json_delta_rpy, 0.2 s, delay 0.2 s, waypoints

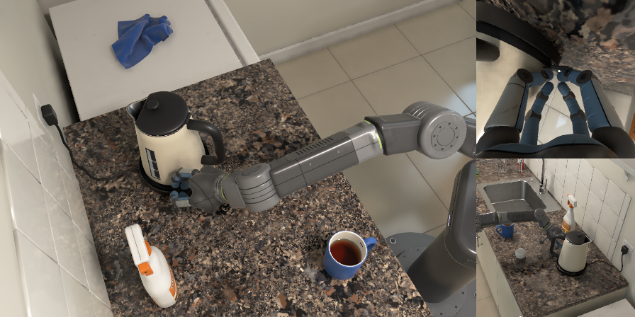R 774 340 57, 78 -3 -63, 23 94 24, 16, tips 0 -16 147, 14 0 145, 0 16 146, -16 0 147. Camera 440 726 976, 22 -48 -85, -93 -38 -3

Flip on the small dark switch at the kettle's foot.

{"arm": {"position": {"x": 1.1, "y": -1.1, "z": -5.5}, "rotation": {"roll": 0.0, "pitch": -0.1, "yaw": 0.0}, "thumb": {"thumb_x": 0.0, "thumb_y": -0.5, "thumb_z": -0.1}, "index": {"index_x": 8.1, "index_y": -2.7, "index_z": 3.8}, "middle": {"middle_x": 0.0, "middle_y": -0.2, "middle_z": -0.1}, "ring": {"ring_x": 0.3, "ring_y": 0.0, "ring_z": -0.1}}}
